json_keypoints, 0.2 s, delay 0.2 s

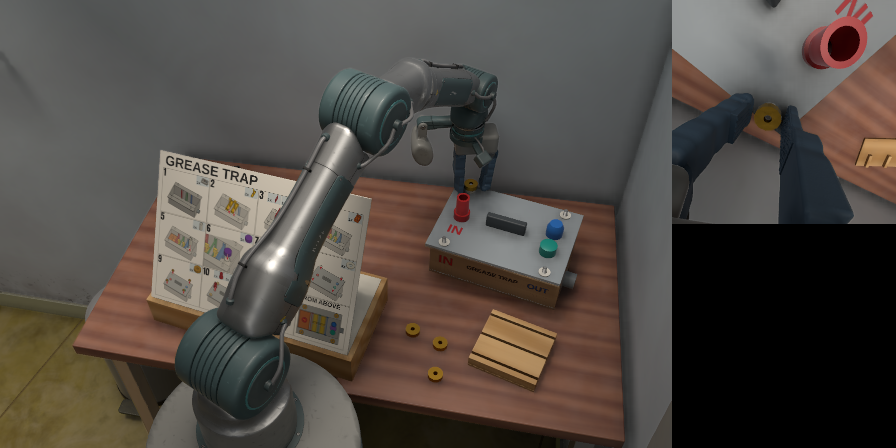R 486 -510 138, 1 0 -100, 18 98 0, 35. Base. Camera -573 -78 1197, 69 -10 -72, -20 -98 -6
{"arm": {"points": [485.4, -510.2, 258.0, 481.0, -537.7, 138.0, 491.0, -483.3, 137.9]}, "base": [0.0, 0.0, 0.000]}

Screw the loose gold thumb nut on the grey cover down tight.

{"arm": {"points": [470.4, -514.3, 257.7, 489.4, -535.7, 137.9, 453.4, -493.7, 137.5]}}
